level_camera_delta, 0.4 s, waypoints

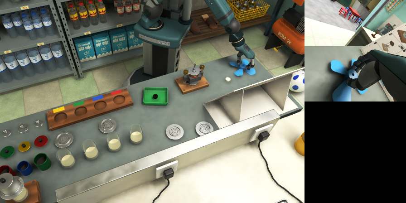R 495 956 1004, 0 100 0, 80 0 -60, 28, tips 15 26 124, 24 68 126, 6 70 125. Base. Camera 1784, 0 79 62, 100 0 0

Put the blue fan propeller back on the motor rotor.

R393399458500520500485t501508498i500496499m500497499 B500500500
